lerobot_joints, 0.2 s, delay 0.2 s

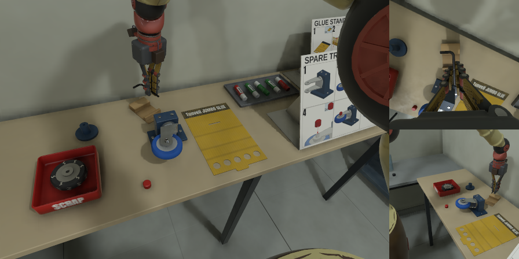R joints -11 48 8 74 4 46 156, 764 157 105, 7 6 -100, 54 -84 -1, 5. Torso joints 263. Base. Camera 131 202 562, 66 -23 -72, -26 -96 6
{"j1.pos": -11.0, "j2.pos": 48.0, "j3.pos": 7.5, "j4.pos": 73.8, "j5.pos": 3.9, "j6.pos": 45.7, "j7.pos": 155.6, "grip.pos": 4, "t1.pos": 263.4, "forward.pos": 0.0, "left.pos": 0.0, "turn_left.pos": 0.0}

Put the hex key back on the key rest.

{"j1.pos": -10.8, "j2.pos": 55.2, "j3.pos": 7.7, "j4.pos": 67.9, "j5.pos": 5.7, "j6.pos": 47.1, "j7.pos": 155.3, "grip.pos": 0, "t1.pos": 263.5, "forward.pos": -0.1, "left.pos": 0.0, "turn_left.pos": 0.0}
